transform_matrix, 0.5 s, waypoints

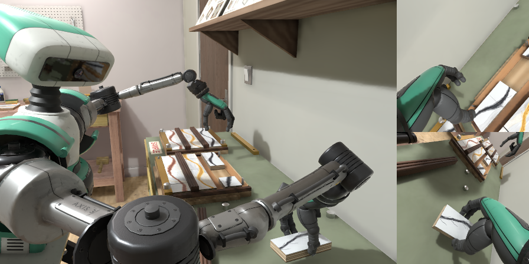R 565 -222 82, 12 1 -99, -13 99 -1, 51, tips 15 14 124, 24 79 125, 6 80 125, -10 40 59, -21 40 54. L 564 399 172, -1 1 -100, -95 32 1, 64, tips 15 -8 124, 24 -87 125, 6 -87 125, -10 -40 66, -21 -39 60. Base. Camera 245 -740 463, 20 95 -25, 98 -21 -2
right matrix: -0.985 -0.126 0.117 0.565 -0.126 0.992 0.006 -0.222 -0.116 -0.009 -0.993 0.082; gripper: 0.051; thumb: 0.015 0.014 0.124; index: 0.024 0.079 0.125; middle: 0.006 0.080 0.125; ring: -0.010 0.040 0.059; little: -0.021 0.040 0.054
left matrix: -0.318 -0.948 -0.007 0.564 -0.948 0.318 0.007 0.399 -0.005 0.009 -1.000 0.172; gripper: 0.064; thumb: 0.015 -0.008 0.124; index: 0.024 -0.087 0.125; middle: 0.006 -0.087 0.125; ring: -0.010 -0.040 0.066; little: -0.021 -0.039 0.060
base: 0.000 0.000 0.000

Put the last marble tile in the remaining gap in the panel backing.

right matrix: -0.830 0.546 0.113 0.557 0.541 0.838 -0.077 -0.147 -0.136 -0.003 -0.991 0.092; gripper: 0.035; thumb: 0.016 0.023 0.123; index: 0.023 0.075 0.125; middle: 0.006 0.076 0.124; ring: -0.010 0.041 0.057; little: -0.022 0.042 0.051
left matrix: -0.317 -0.948 -0.007 0.564 -0.948 0.317 0.008 0.400 -0.005 0.009 -1.000 0.171; gripper: 0.065; index: 0.024 -0.086 0.125
